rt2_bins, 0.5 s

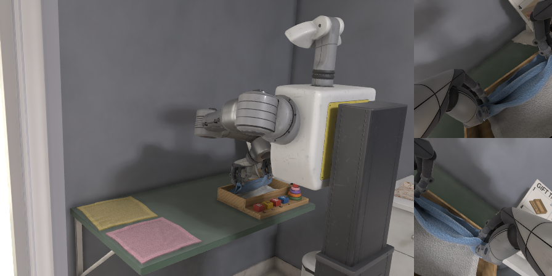R 571 -414 87, 9 0 -100, 100 0 9, 5, tips 17 43 133, 25 64 135, 6 65 136, -11 58 131. L 571 -228 87, 8 0 -100, -100 1 -8, 5, tips 18 -45 132, 24 -65 135, 6 -67 135, -11 -62 132. Base. Camera -603 1005 669, 74 -64 -22, -65 -76 4

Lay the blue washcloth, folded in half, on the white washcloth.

0 124 128 125 128 127 127 255 128 128 128 128 128 128 128 128 128 128 128 128 124 128 125 128 126 127 255 128 128 128 128 128 128 128 128 128 128 128 128 128 128 128
